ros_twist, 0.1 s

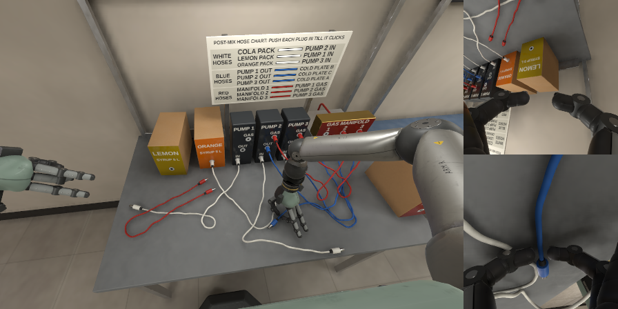R 423 -243 5, -33 16 -93, -81 -56 19, 13, tips 0 -15 128, 23 100 132, 0 15 130, -23 100 132. L 491 388 333, 54 -38 -75, 58 82 0, 25, tips 0 22 129, 23 -103 129, 0 -21 130, -23 -102 129. Base. Camera 132 -9 738, 66 -9 -74, -13 -99 0

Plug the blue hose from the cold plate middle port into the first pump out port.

right_twist: {linear: {x: -0.022, y: 0.037, z: 0.004}, angular: {x: 0.00, y: 0.00, z: 0.00}}
right_gripper: {position: 0.019}
right_thumb: {thumb_x: 0.000, thumb_y: 0.000, thumb_z: 0.000}
right_index: {index_x: 0.000, index_y: 0.000, index_z: 0.000}
right_middle: {middle_x: 0.000, middle_y: 0.000, middle_z: 0.000}
right_ring: {ring_x: 0.000, ring_y: 0.000, ring_z: 0.000}
left_twist: {linear: {x: 0.000, y: 0.000, z: 0.000}, angular: {x: 0.00, y: 0.00, z: 0.00}}
left_gripper: {position: 0.025}
left_thumb: {thumb_x: 0.000, thumb_y: 0.000, thumb_z: 0.000}
left_index: {index_x: 0.000, index_y: 0.000, index_z: 0.000}
left_middle: {middle_x: 0.000, middle_y: 0.000, middle_z: 0.000}
left_ring: {ring_x: 0.000, ring_y: 0.000, ring_z: 0.000}
cmd_vel: {linear: {x: 0.000, y: 0.000}, angular: {z: 0.00}}
